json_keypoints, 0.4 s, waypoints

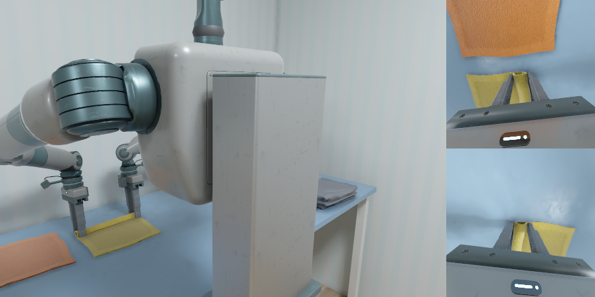R 655 -137 18, -16 0 -99, -99 1 16, 39. L 654 84 17, -16 0 -99, 99 0 -16, 41. Base. Camera -443 455 563, 69 -69 -22, -71 -71 1
{"right": {"points": [674.0, -136.6, 136.2, 684.5, -136.8, 13.0, 626.1, -136.2, 22.3]}, "left": {"points": [672.8, 84.3, 135.9, 684.2, 84.2, 12.6, 623.8, 84.5, 22.1]}, "base": [0.0, 0.0, 0.000]}

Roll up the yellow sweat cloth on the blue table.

{"right": {"points": [674.1, -136.6, 136.1, 683.9, -136.9, 13.0, 626.9, -136.2, 22.1]}, "left": {"points": [673.0, 84.2, 135.6, 683.3, 84.1, 12.5, 625.0, 84.3, 21.7]}, "base": [-0.1, -0.3, 0.000]}
